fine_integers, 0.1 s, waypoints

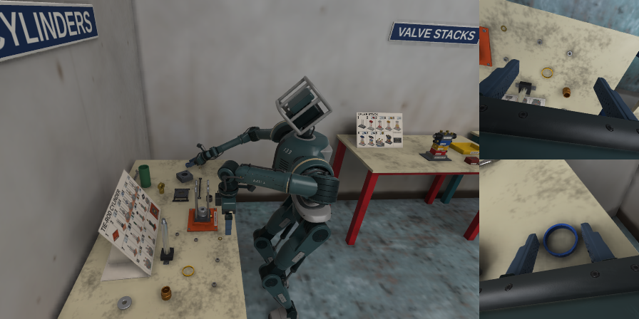R 621 -519 17, 82 -20 -54, -24 -97 0, 62. L 413 380 294, 0 0 -100, 0 100 0, 110. Base. Camera 474 1135 967, -11 -87 -48, -99 9 5
62134,-51936,1700,26386,-3252,14419,6233,41347,38028,29391,-20,31411,0,11000,0,0,0

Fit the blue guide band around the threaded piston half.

62069,-51913,1747,26343,-3277,14540,5997,41351,38025,29392,-19,31411,0,11000,37,-13,2
